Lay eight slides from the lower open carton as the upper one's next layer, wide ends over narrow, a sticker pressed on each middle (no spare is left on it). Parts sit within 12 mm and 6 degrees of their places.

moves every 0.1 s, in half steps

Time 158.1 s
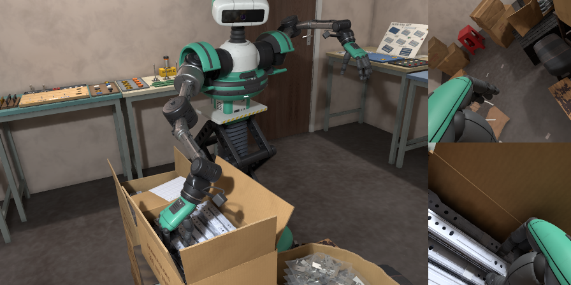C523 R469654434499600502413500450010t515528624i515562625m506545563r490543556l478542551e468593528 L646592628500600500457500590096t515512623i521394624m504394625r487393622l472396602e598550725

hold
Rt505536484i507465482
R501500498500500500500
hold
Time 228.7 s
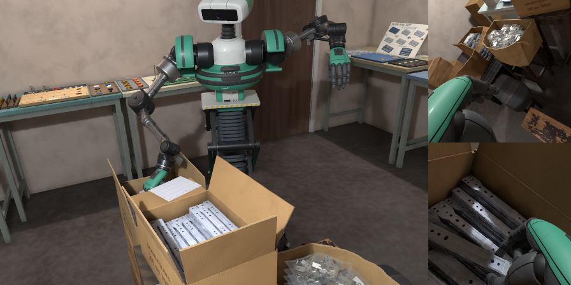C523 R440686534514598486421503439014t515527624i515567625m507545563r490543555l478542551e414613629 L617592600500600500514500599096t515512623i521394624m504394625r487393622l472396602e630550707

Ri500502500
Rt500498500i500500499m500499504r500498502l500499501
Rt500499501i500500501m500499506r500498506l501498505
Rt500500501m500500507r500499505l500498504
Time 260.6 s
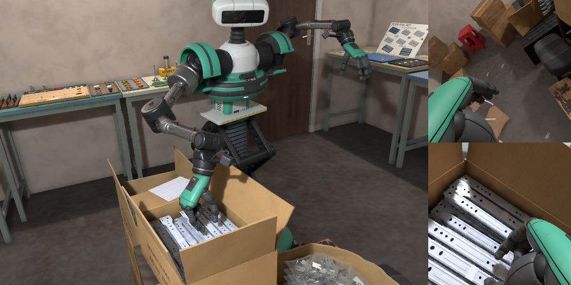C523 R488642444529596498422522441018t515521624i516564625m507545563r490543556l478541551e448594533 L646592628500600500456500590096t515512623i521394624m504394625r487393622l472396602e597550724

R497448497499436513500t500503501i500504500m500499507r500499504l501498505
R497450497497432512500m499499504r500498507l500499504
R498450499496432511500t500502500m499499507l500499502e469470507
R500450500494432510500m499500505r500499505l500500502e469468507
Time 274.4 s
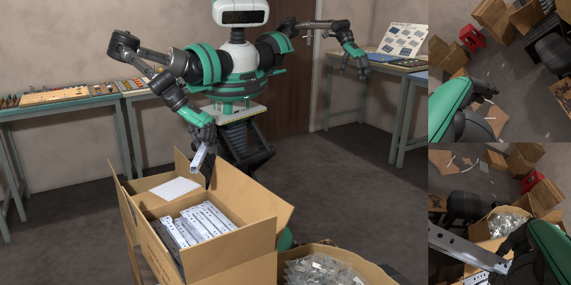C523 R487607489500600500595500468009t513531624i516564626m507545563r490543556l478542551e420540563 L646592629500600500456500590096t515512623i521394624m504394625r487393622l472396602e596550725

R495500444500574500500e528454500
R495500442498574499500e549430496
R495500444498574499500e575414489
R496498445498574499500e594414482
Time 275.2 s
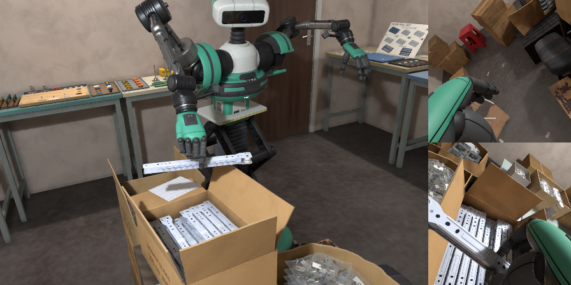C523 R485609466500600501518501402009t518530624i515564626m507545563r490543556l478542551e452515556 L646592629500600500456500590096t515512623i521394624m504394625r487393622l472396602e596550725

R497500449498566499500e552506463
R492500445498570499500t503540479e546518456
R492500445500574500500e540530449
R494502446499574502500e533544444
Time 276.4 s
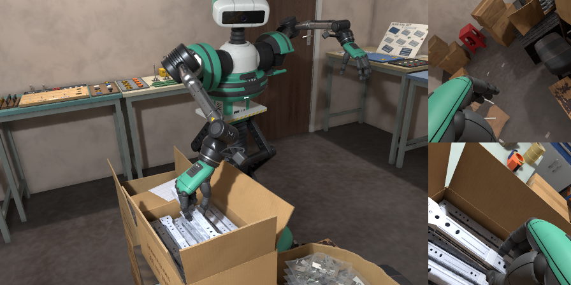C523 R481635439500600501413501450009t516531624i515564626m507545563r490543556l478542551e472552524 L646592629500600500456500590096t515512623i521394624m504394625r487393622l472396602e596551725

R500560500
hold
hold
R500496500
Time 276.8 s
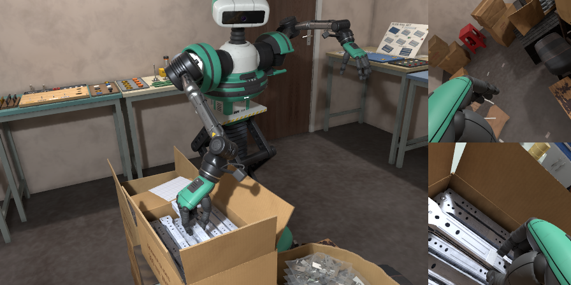C523 R481643439500600501414500449009t516531624i515564626m507545563r490543556l478542551e474557523 L646592629500600500456500590096t515512623i521394624m504394625r487393622l472396602e596551725

R499498502
hold
hold
R500504500e496510500 L500506500
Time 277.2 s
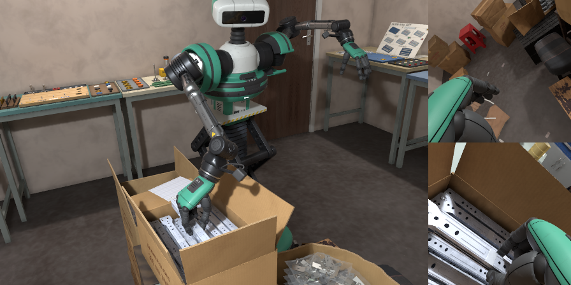C523 R481643439500600500414500449009t516531624i515564626m507545563r490543556l478542551e474557523 L646592629500600500456500590096t515512623i521394624m504394625r487393622l472396602e596551725

R500518500e484526496 L500520500e499512497
R499530502e479540494 L500530500e495524496
R497528501e478536496 L500526500e493528495
R500510500e482522497 L499512502e494520498
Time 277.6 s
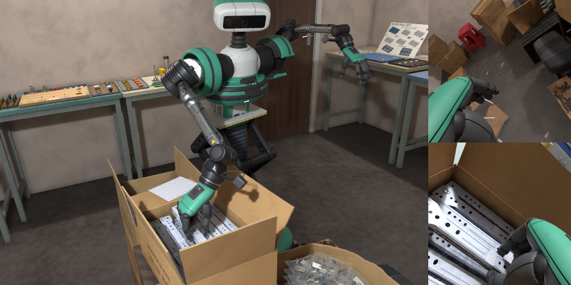C523 R481649439500600501414500449009t516531624i515564626m507545563r490543556l478542551e470563522 L646598629500600500456500590096t515512623i521394624m504394625r487393622l472396602e596555725

R500494500
Rt503539480i509456475
hold
hold
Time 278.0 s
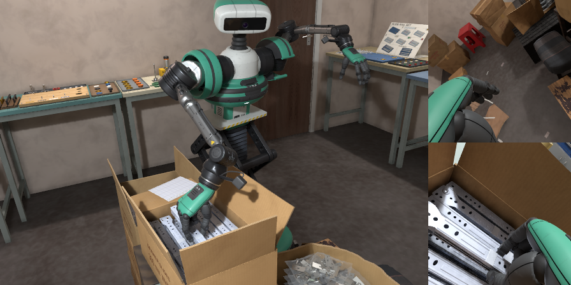C523 R481648439500600500414500449009t515531624i515565626m507545563r490543556l478542551e469564522 L646598629500600500456500590096t515512623i521394624m504394625r487393622l472396602e595555725

R501510498
R501520498501498503500
R500516500
R499510502502500501500
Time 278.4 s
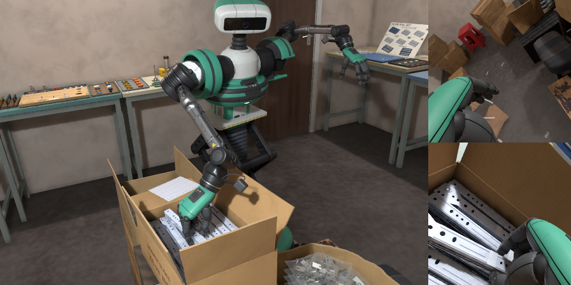C523 R481650439499600500414500448008t512532623i516565626m507545563r490543556l478542551e470565522 L646598629500600500456500590096t515512623i521394624m504394625r487393622l472396602e595555725

Rt508538481
hold
R499508502t508536483i508459478
R497500501t508532486i507462481
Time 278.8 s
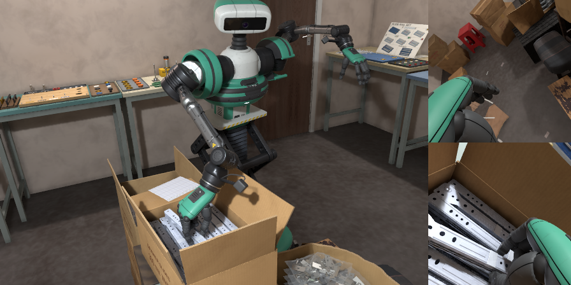C523 R481650439499600501414500449008t512532624i516565626m507545563r490543556l478542551e470566522 L646598629500600500456500590096t515512623i521394624m504394625r487393622l472396602e595555725

R497494501t507530488i506464483
R500494500500508500500t507528489i506466485
R502496501498516499500i505468486
R504496501498518499500t506528489i505470487
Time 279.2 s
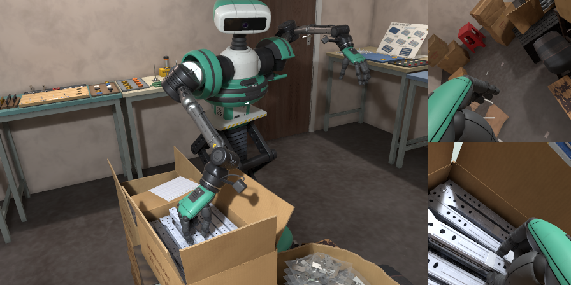C523 R481650439500600501411500454010t515529624i516563626m507545563r490543556l478542551e471566522 L646598629500600500456500590096t515512623i521394624m504394625r487393622l472396602e595555725

R504494500498518499500t504528489i505471487e531500497
Rt503527490
Ri506472488
Rt502526490i505472488
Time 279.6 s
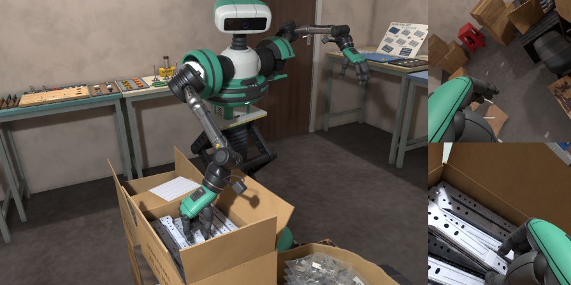C523 R482649438500600500408500461010t516529625i515563626m507545563r490543556l478542551e475566521 L646598629500600500456500590096t515512623i521394624m504394625r487393622l472396602e595555725

hold
hold
hold
R501498503
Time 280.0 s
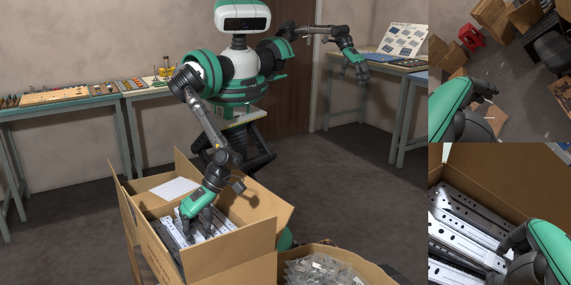C523 R481649438500600500408500461010t515529624i518563626m507545563r490543556l478542551e475566521 L646598629500600500456500590096t515512623i521394624m504394625r487393622l472396602e595555725

hold
hold
R502496501
hold
hold
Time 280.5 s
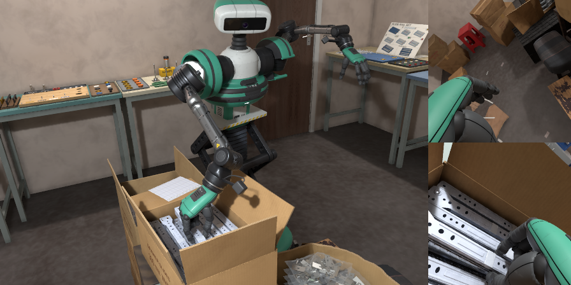C523 R482649439500600500408500461010t515529624i518563626m507545563r490543556l478542551e475566521 L646598629500600500456500590096t515512623i521394624m504394625r487393622l472396602e595555725

R496498500500496500500
R493498501500492500500
R495500502t504526491
R499504502
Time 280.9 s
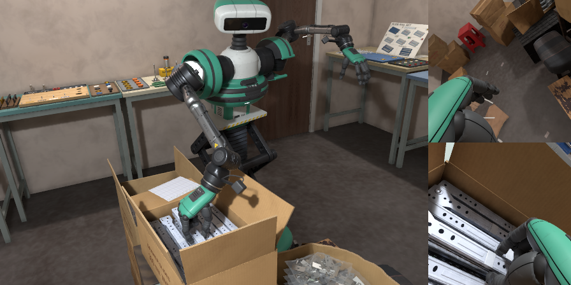C523 R481650439500600500409500458010t515529624i518563626m507545563r490543556l478542551e474565522 L646598629500600500456500590096t515512623i521394624m504394625r487393622l472396602e595555725

R500506500
R500504500
R500502500
hold
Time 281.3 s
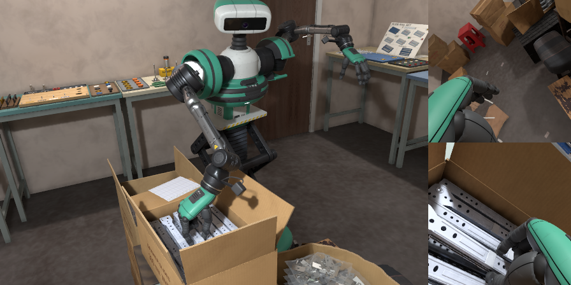C523 R481651439500600500409500458010t516529624i518563626m507545563r490543556l478542551e474566521 L646598629500600500456500590096t515512623i521394624m504394625r487393622l472396602e595555725

R501500503
hold
hold
R502502501t503520493i501479492
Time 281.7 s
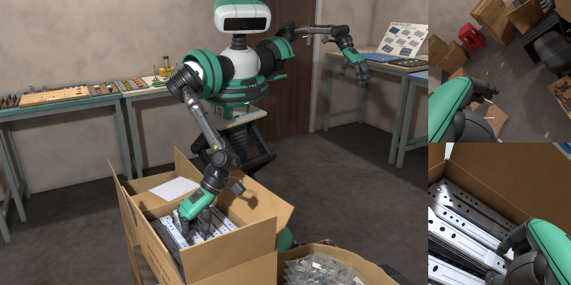C523 R481651439500600500409500458010t516530624i518564626m507545563r490543556l478542551e474566521 L646598629500600500456500590096t515512623i521394624m504394625r487393622l472396602e595555725

Rt501507498i500493498
R502500501500498500500t500499500i501500500
Rt500498500i501501500
Rt500497500
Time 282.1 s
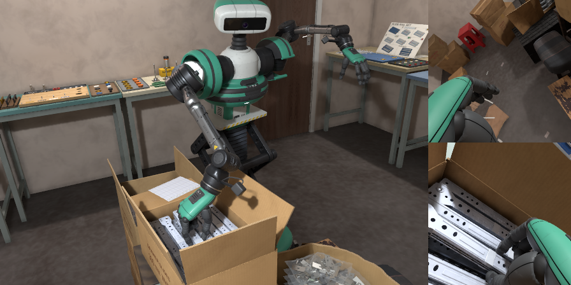C523 R481651439500600500410500457011t516530624i517567626m507545563r490543556l478542551e474566521 L646598629500600500456500590096t515512623i521394624m504394625r487393622l472396602e595555725

Rt500496500i500501499
Rt500495501
Rt500494501
Rt500493501
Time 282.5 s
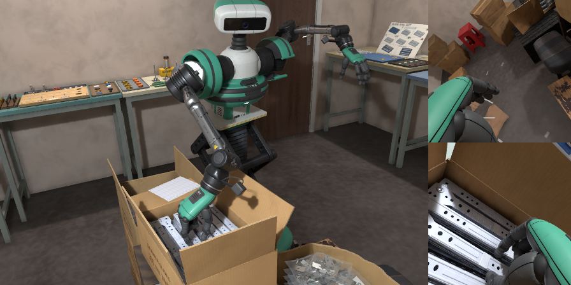C523 R481651439500600500410500457012t517529624i517568625m507545563r490543556l478542551e474566521 L646598629500600500456500590096t515512623i521394624m504394625r487393622l472396602e595555725

Rt500492501
Rt500491501
Rt500491501
Rt500491501
R502500501t500490501
R502496501
R503478503t499490502
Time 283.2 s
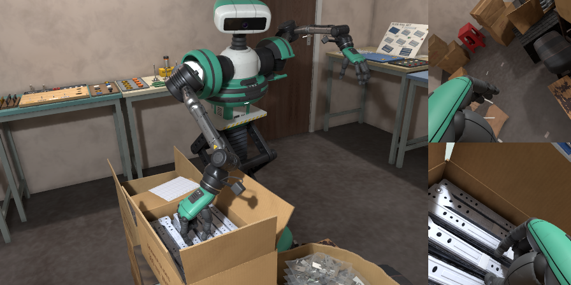C523 R480651439500600500410500457014t517527624i517568625m507545563r490543556l478542551e474566521 L646598629500600500456500590096t515512623i521394624m504394625r487393622l472396602e595555725

R503456503
R499428502t499499500m500499503r500499502l500499501
R497410503500498500500t500506499i499500500m500499506r500498505l501497503
R494400515500488500500t499508499i498500500r500499504l501498506
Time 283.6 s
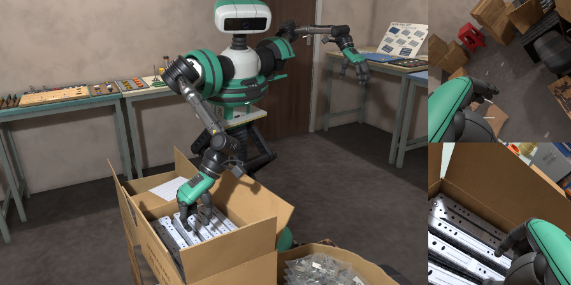C523 R481640439500600500410500457021t516519625i517568625m507544565r490543557l478542551e470558523 L646598629500600500456500590096t515512623i521394624m504394625r487393622l472396602e595555725

R486396529500474500500m500500506r500497504l501499504
R478400545499462502500i499499500m500500505r500498504l500500502e404434552
R476410555502454501500m500500502l500500502
R479426552502456501500t500501500m500500502
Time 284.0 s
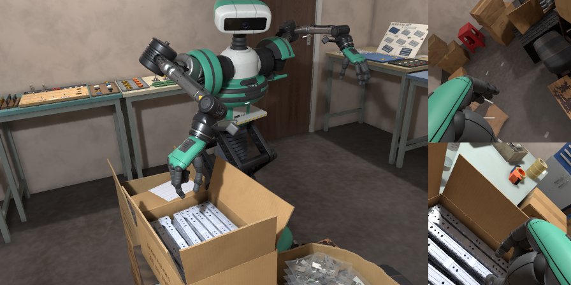C523 R477616448500600499424499435014t515526624i515567626m507544572r490540563l478540556e451546534 L646598629500600500456500590096t515512623i521394624m504394625r487393622l472396602e595555725

R484444541500464500500m500500502r500500502
R491470522502480501500r500500502l500500502
R497490507502492501500
R501500498r500501501
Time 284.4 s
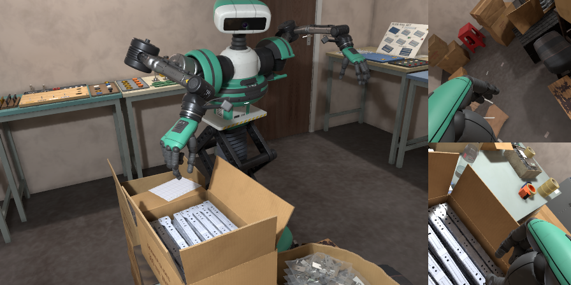C523 R475609453500600499436500423014t515526624i515567625m507543574r490540565l478540559e440546540 L646598629500600500456500590096t515512623i521394624m504394625r487393622l472396602e595555725

Rl501500501
hold
Li499500500m500507500r500502500
Li497500500m500533494r500520501l501508504
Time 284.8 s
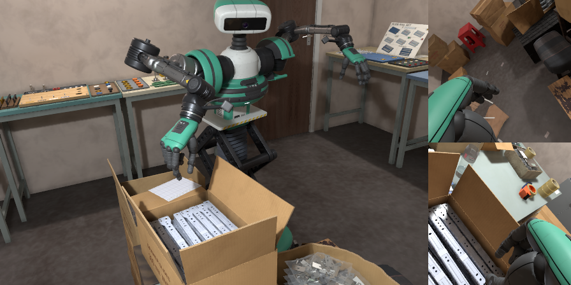C523 R475609453500600499436500423014t515527624i516567625m507543574r490540566l479540560e440546540 L646598629500600500456500590096t515512623i521394624m504395625r487394622l472396602e595555725

Li495500500m501556473r501552487l503537506
Li495500500m502551457r502562457l507561486
Lm502528460r502542447l506555457
Lr502515460l504527453
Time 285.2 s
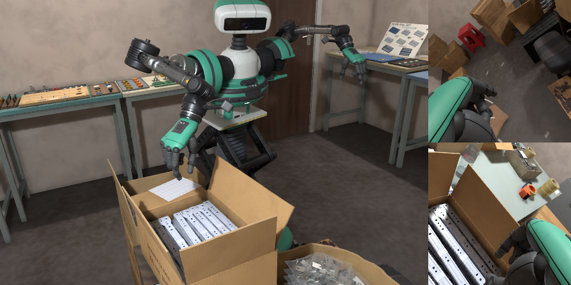C523 R475609453500600500436500423014t515527624i515567625m507543574r490540566l479540560e440546540 L646598629500600500456500590072t515512623i515395624m506455585r489459583l478457589e595555725

Lm501503492r501502487l500504472
Lm500501495r500500498l500499493
Lm500500496r500499497l501499497
hold
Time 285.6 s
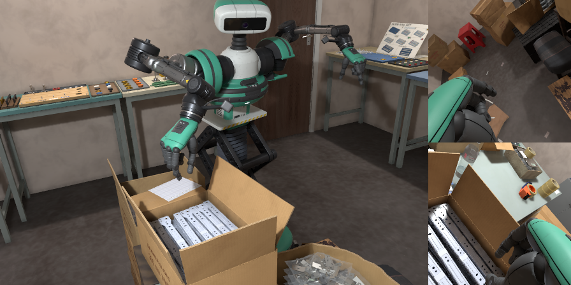C523 R475609453500600499436500423014t515527624i516567625m507543574r490540566l479540560e440546540 L646598629500600500456500590072t515512623i515395624m506457575r490460569l479461561e595555725

Lr500500498e507520503
Lr500500499e517544505
Le522556504
Le521554502
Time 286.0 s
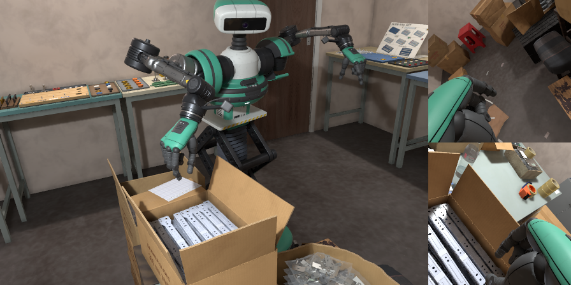C523 R475609453500600500436500423014t515527624i516567625m507543574r490540566l479540560e440546540 L646598629500600500456500590072t515512623i515395624m506456574r490460566l479461559e598563725

Le522554498
L500500500e521552496
Le519548495
Le517546494
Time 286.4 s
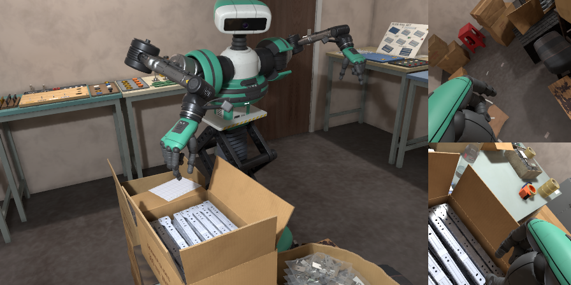C523 R475609453500600500436500423014t515527624i515567625m507543574r490540566l479540560e440546540 L646598629500600500456500590072t515512623i515395624m506456574r490460566l479461559e602574725

Le519546490
Le517542490
Le518540488
R512496503500494500500t500504500i500496500 L495502485504494501500t500496501i500510502e532524480
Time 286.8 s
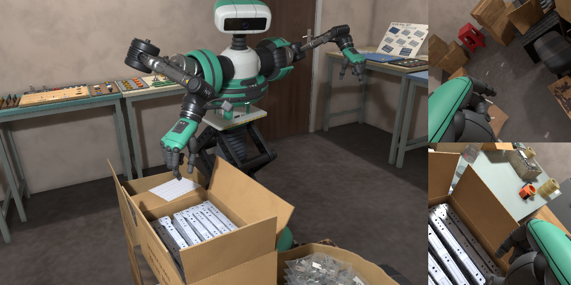C523 R475609453500600500436500423014t515527624i516567625m507543574r490540566l479540560e440546540 L646598629500600500456500590072t515512623i515395624m506456574r490460566l479461559e606583722

R537492509500478500500t501508498i501492498l500500499 L482504454514480508500t500490502i500516502e564490459
R568486512500460500500t500501500i500499500l500499500 L468508418526464517500t500489501i500516501
R594480514500446500500t500504499i500495499 L458512390532452523500t500487500i500511500
R607478517500438500500t501515495i502485495m500500498r500500498l500500498 L451516375534446529500t500490500i500511500
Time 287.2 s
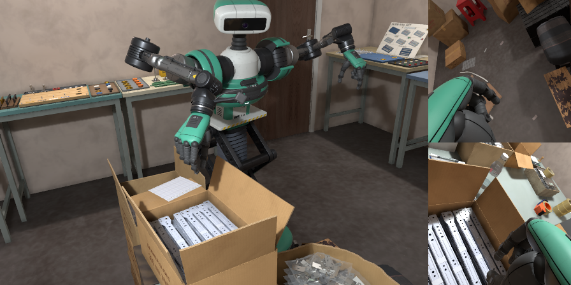C523 R488606455500600500458499409007t516531624i516563625m507544574r490540566l479539559e440545540 L639599615487598514437481576050t515500625i515412625m506456574r490460566l479461559e625576707

R613476520500434500500t499500501i499500501m499500500r499500500l500501500 L449516370530442532500t500489500i500512500e604452322
R612476521500432500500t500506498i501494498m500500499r500500499l500500499 L448516371527442535500t500488500i500512500e571458324
R611474523498432499500t499492503i498509503m500500501r500500501l500500501 L447516375524442538500t500489500i500512500e542466338
R611478523501432498500i499506501m500500501 L448518378518442540500t500490500i500512500
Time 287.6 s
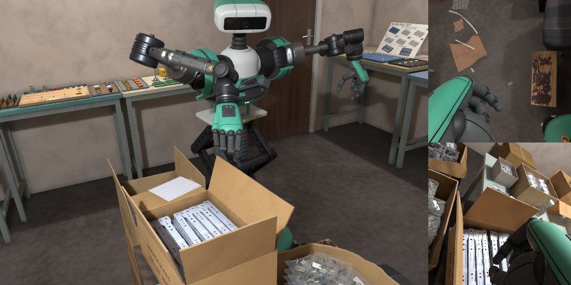C523 R512601460499600499506499400000t515537622i516555624m506544573r490540565l478539559e445542539 L627603588455586522422449538029t515486625i515427626m506456574r490460566l479461559e641568670

R612474521501432498500 L449516376513442542500t500491500i500511500
R615472520499432497500 L448516378508442544500t500490500i500506500
R612474521499434497500 L446520381503440546500t500489500i500503500
R603476522501438498500 L446520383497440546500t500498499i501504499
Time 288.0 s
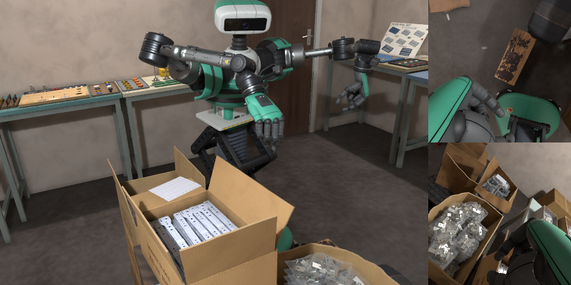C523 R536596464499600499552500415006t515532625i515562625m506544574r490540566l478539559e454542535 L614606561424565503435424501013t515475625i515436626m506457574r490460566l479461559e640569646

R586480517501448498500 L446520383490440546500t501488496i502515495m500500498r500500498l500500499
R560486511500462496500 L446518383487440544500t500497500i499500500m499500500r500501500l500500501
R530494506 L443520384483440543500t500493499i500504499m500500499r500500499l500500499
R507498503501496498500 L439520383477440542500t501487496i502510496m500500498r500499498l500500498
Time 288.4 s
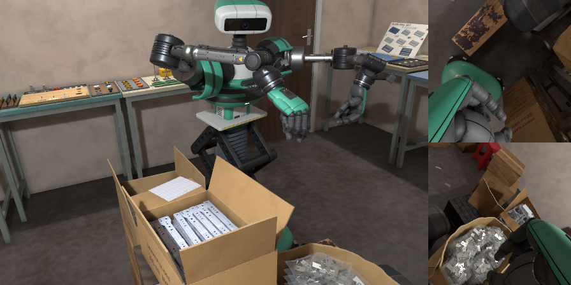C523 R549594466500600500574500432006t515531625i515562625m506544574r490540566l478539559e461543531 L602609535414537464466407485003t515468624i516442624m506456574r490460565l479461559e638577634

L439518385473440541500t499501501i499495501m500500501r500500501l500500501e489544478
L444516393471444534500t499505502l500500501e487538478
L452514410472452526500e487532480
L466510435477466519500t500503501e490524483
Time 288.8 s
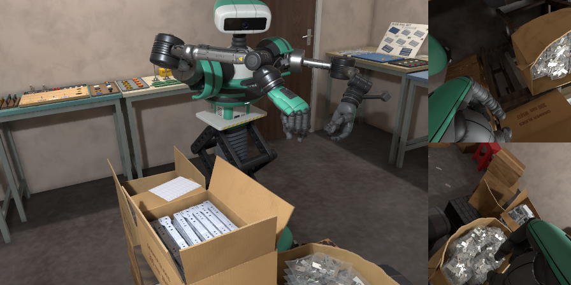C523 R549593466500600500573500432007t515531625i515562625m506544574r490540566l478539559e462543531 L590612511430507429495400494005t515468624i515439625m506456575r490460566l479461560e635585628

L483502467487482510500
hold
hold
hold
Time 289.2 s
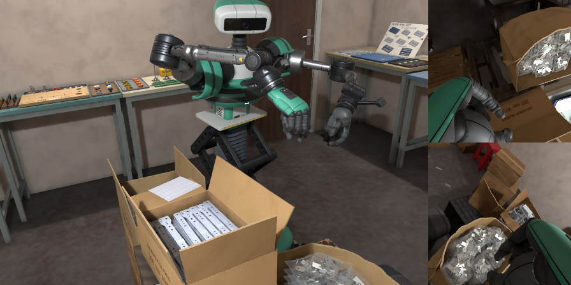C523 R549593466501600500573500432007t515531625i515562625m506544574r490540566l478539559e461543531 L588612507435500424500400499007t515469624i515438625m506456575r490460566l479461559e634587627

hold
hold
R498500499 L502498501
R498500499
hold
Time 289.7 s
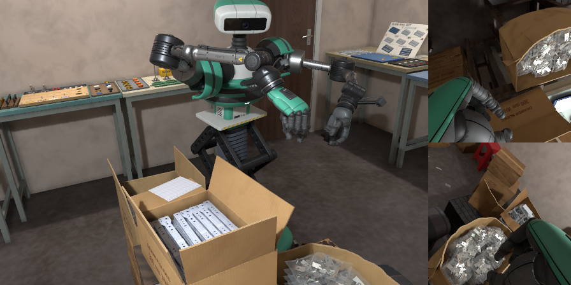C523 R549593466501600500573500432007t515531625i515562625m506544574r490540566l478539559e461543531 L588612507435500424500400500007t515469624i515438625m506456575r490460566l479461559e634587627

hold
R500504500 L499504502e499516502
R501518498e501516496 L498518499e496560500
R501538498e500534494 L498536499e491602496
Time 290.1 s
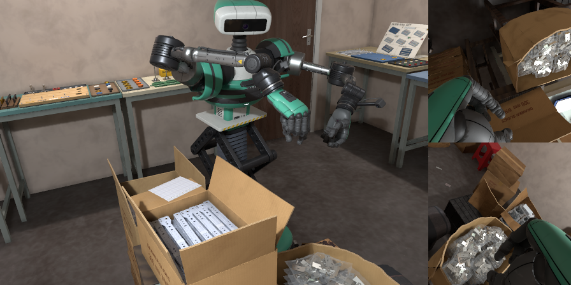C523 R549596466501600500573500432007t515531625i515562625m506544574r490540566l478539559e461544531 L588615507435500424500400499007t515469624i515438625m506456575r490460566l479461559e633592627

R501550498502500501500e499546491 L501550498e488620493
R503546499e497546492 L503546497e486616492
R500534500e496544494 L500534500e485606490
R497514503498500499500e494528500 Le478586489
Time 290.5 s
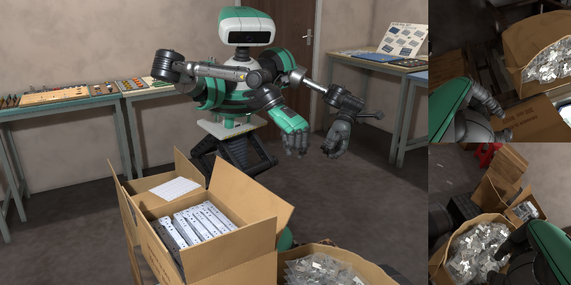C523 R549606466500600501573500432007t515531625i515562625m506544574r490540566l478539559e461554529 L588625507435501424500400499007t515469624i515438625m506456575r490460566l479461559e631616626

R496498505 L497498501e480552492
R499490504 Le488516497
hold
hold
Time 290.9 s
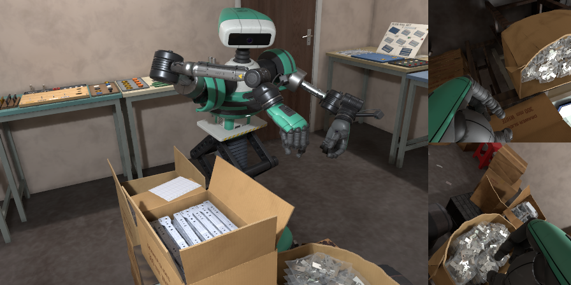C523 R549605466501600500573499432007t515531625i515562625m506544574r490540566l478539559e460555530 L588623507435500424500400500007t515469624i515438625m506456575r490460566l479461559e628622624

hold
L500500500 B499500497
B495501488
B491502474
